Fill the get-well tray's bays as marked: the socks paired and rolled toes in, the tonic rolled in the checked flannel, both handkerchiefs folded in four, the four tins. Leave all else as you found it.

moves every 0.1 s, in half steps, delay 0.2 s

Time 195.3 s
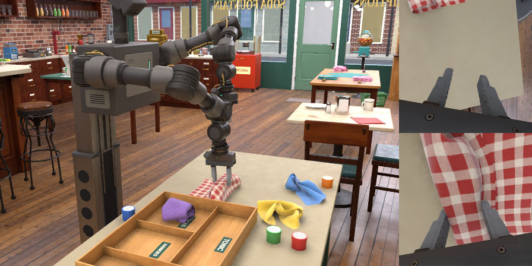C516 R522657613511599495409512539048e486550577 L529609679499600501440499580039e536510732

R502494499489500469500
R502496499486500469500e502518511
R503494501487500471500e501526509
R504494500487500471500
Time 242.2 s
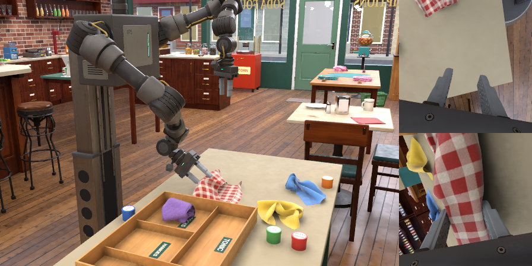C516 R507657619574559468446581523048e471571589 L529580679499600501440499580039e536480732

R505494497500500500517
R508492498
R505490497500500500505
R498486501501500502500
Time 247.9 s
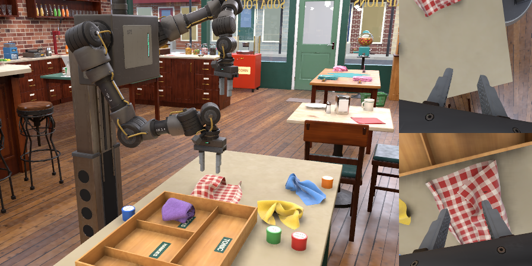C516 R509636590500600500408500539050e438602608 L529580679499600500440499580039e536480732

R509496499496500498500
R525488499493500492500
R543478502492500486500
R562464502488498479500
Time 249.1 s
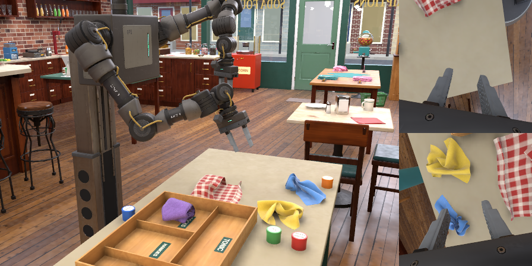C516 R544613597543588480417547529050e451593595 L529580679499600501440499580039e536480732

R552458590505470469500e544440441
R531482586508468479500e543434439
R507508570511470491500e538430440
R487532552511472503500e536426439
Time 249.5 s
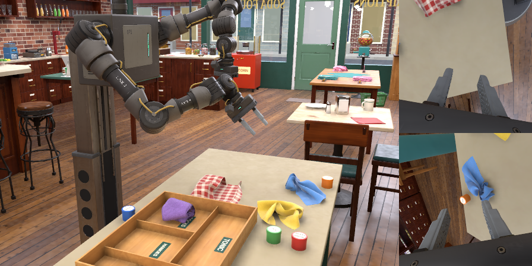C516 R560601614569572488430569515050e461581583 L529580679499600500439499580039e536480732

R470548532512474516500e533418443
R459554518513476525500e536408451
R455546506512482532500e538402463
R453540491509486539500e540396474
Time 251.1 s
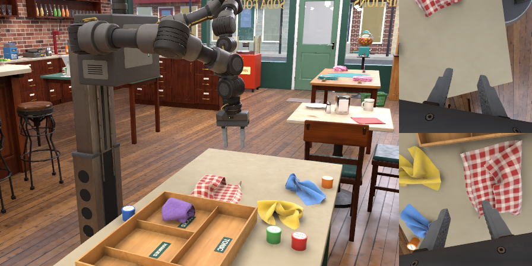C516 R530611587504600502406503533050e478512560 L529580679499600500440499580039e536480732

Re500496500
hold
hold
hold
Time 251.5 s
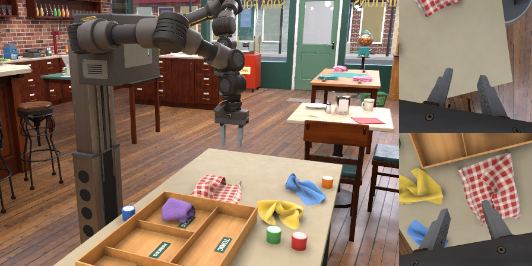C516 R528608582500600500408500539050e478510560 L529580679499600501440499580039e536480732

hold
R498502501 L500502500
R500510500e501506502 L500510500e501510502
R500522500e501518502 L500522500e499522503
R500534500e500534500 L500536500e499536503
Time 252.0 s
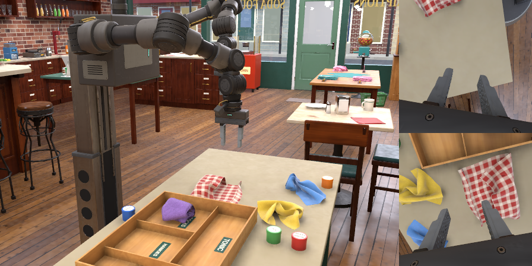C516 R528609582500600500408500539050e478511561 L529580679500600501439499580039e536481732

R500544500e499546498 L500544500e501544502
R500556500e500554500 L500556500e504552500
R499556498e501552502 L500556500e503552498
R500550500e500548500 L500548500e502548499
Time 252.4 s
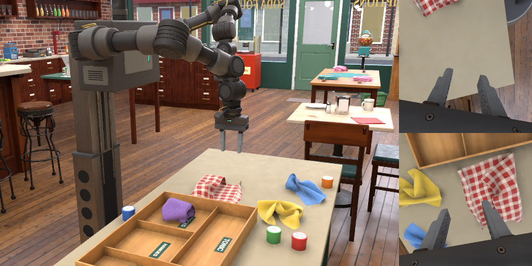C516 R528615583500600500408500539050e478517561 L529587679499600500440499580039e536487732

R500542500e500542500 L500542500e501542502
R498538501e500540500 L498540501e499540503
R498542501e500544500 L498544501e500544500
R500544500e500546500 L498544501e500544500
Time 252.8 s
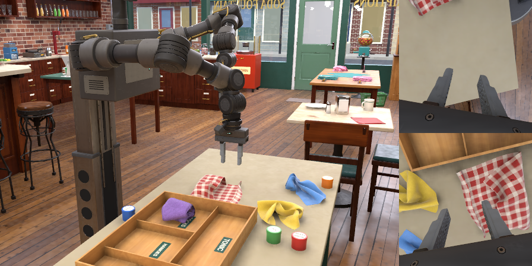C516 R528626582500600500408500539050e479527561 L529597679499600500439499580039e537497732

R500544500e500544500 L500542500e500542500
R500542500e500540500 L500540500e498542501
R500542500e500542500 L500542500e498544501
R500544500e500546500 L500546500e500546500
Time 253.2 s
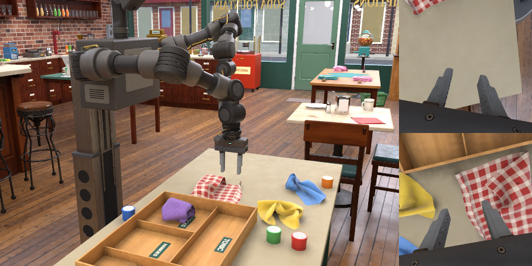C516 R528635582500600500408500539050e479536561 L529606679499600500440499580039e537506732

R500546500e500546500 L500546500e500546500
R500542500e499542498 L500540500e498542501
R500530500e499534498 L500530500e496534505
R498516501 L499518498
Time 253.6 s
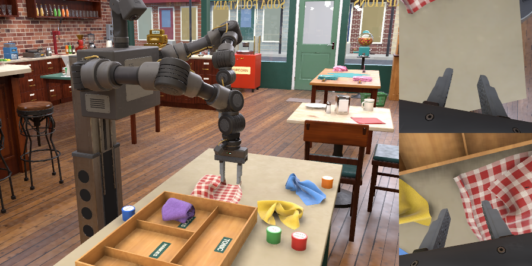C516 R528645582500600500408500539050e479547561 L529617679499600501440499580039e537518732

hold
hold
hold
hold
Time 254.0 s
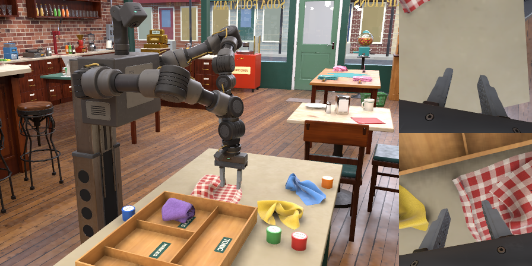C516 R528648583500600500408500539050e478550561 L529620679500600500440499580039e536520732

R502502499 L507506484500494500500
R502502499500500500497 L513512467500488500500
R503504498 L519520446500482500500
R502506496500500500494 L523528433499480498500
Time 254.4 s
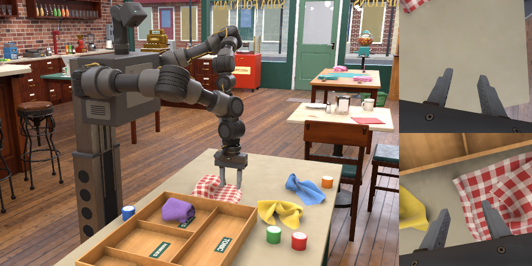C516 R528648583500600500408500539050e478550561 L529620678499600500438499579039e537521731

R503506498 L525532429499478498500
R503506498500500500495 L522534428499476498500
R503508501 L521536429500476500500
R502510499 L521538429499476498500
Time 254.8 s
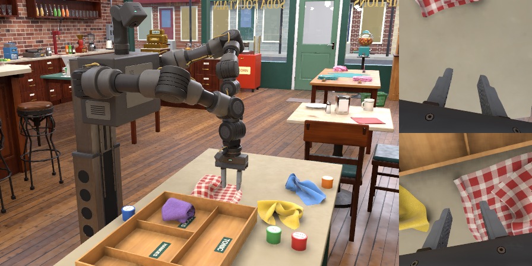C516 R529649582500600500408500539043e479551561 L534626664500600500427500568039e538528716

R502510499 L521538429499476498500
R502510499500502500496 L519540430499476498500
R500510500 L516542430497476499500
R500510500500500500500 L514540431497478499500
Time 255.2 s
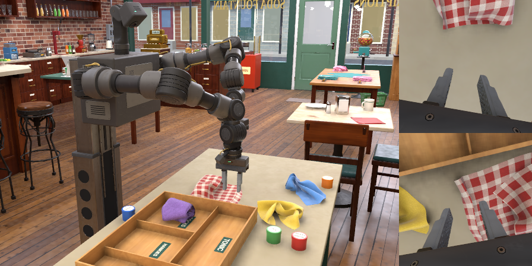C516 R529651582500600500408500539039e479552562 L538634649500600500416500554039e537536701

R500510500500498500500 L514540431499478498500
R500512500500496500497 L513540432499478498497
R498516501500496500500 L511546433500478500500
R498518501500496500500 L510552438500478500500
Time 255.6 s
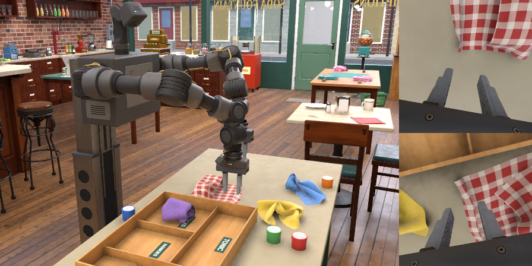C516 R530653582500600500408500539036e480554562 L541642635500600500408500540039e533545687

R500524500500496500500 L504562453499482498500
R500530500 L499568468499486498500
R500530500 L497560483499490498500
R501524502 L499546494499494498500
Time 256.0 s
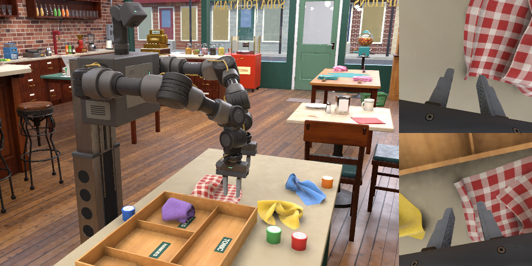C516 R529658582500600500407500536036e480557563 L543654624499600500404499526036e527557676

R501512502 L499524498
R498506501
hold
hold
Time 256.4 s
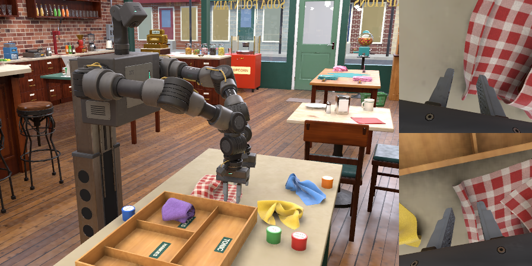C516 R530662582500600500407500536036e480560564 L542662622500600500403500523036e526562674

hold
R500504500 L498506501
R500510500 L495512503
R498520501 L495520503
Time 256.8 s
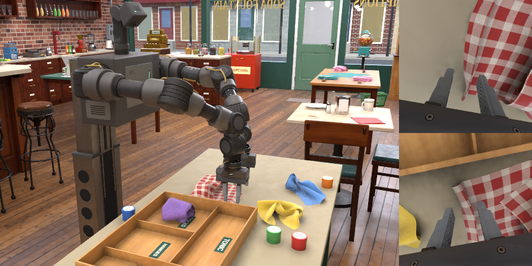C516 R529662582500600500407500536036e480560564 L542662622500600499403500523036e526562674

R501524502 L497522502
R500522500 L497522502
R500514500 L498516501
R500506500 L498508501
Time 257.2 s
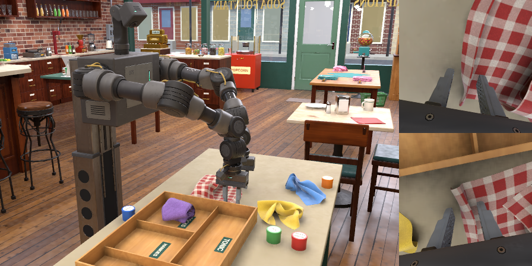C516 R530666582500600500407500536036e481563565 L541666622500600499403500523036e526564674

hold
R500500500
hold
hold
R497500502500500500464 L497500502500500500463
